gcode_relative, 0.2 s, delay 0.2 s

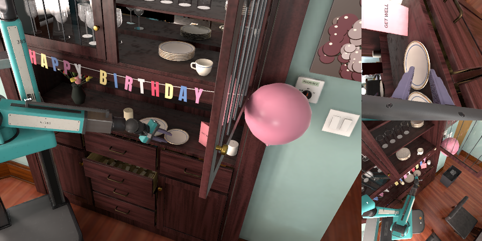R 245 788 902, 1 82 -58, -1 -58 -82, 38. Camera 1371 88 1948, -67 47 -57, 53 84 6

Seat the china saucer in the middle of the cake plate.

G91 G1 X0.2 Y-1.4 Z1.9 A0.1 B0.2 C0.0 S0.0
